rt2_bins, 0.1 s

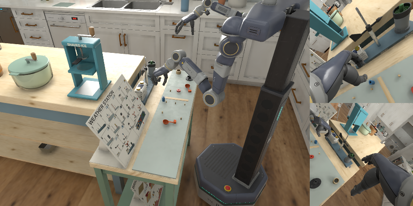R 584 -116 1118, 10 14 -99, 57 80 17, 96, tips 15 -12 123, 21 106 124, 4 106 125, -13 107 122, -28 104 102. L 479 263 924, 0 1 -100, -88 -48 -1, 32, tips 15 -23 124, 24 -70 125, 6 -70 125, -10 -40 66, -21 -40 60. Base. Camera -356 1167 1705, 56 -57 -61, -73 -69 -2

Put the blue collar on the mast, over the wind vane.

0 128 128 128 128 128 128 0 128 128 128 128 128 128 128 128 128 128 128 128 128 128 128 120 130 117 128 128 128 170 128 128 128 128 128 128 128 128 128 128 128 128 128 128 128 128 128 128
